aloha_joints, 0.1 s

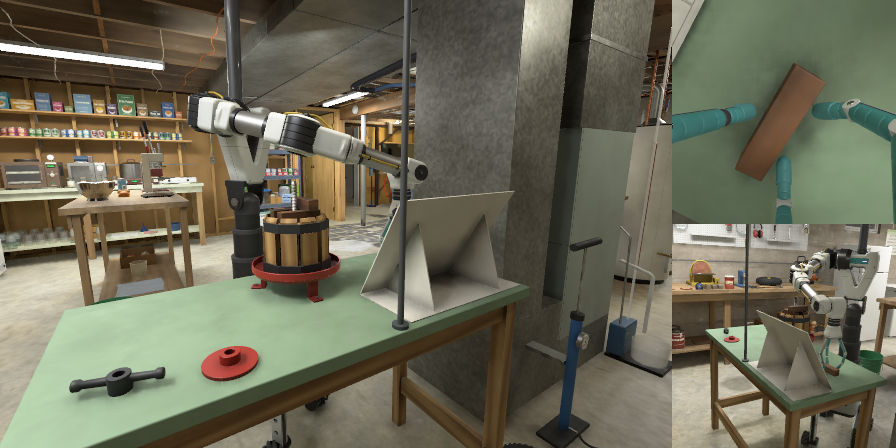R joints 79 11 -99 56 -94 73 75, 614 28 27, 0 0 -100, -88 47 0, 59, tips 0 -36 199, 31 18 199, -31 18 199. Torso joints 382. Base. Camera 865 -1029 342, -41 89 -18, 91 42 -1
[1.378, 0.185, -1.735, 0.972, -1.643, 1.280, 1.304, 0.34, 0.000, -0.036, 0.199, 0.031, 0.018, 0.199, -0.031, 0.018, 0.199, 0.382, 0.000, 0.000, 0.000]

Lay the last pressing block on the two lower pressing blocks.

[1.370, 0.182, -1.736, 0.964, -1.645, 1.274, 1.299, 0.30, 0.000, -0.031, 0.199, 0.027, 0.015, 0.199, -0.026, 0.015, 0.199, 0.382, 0.000, 0.000, 0.000]
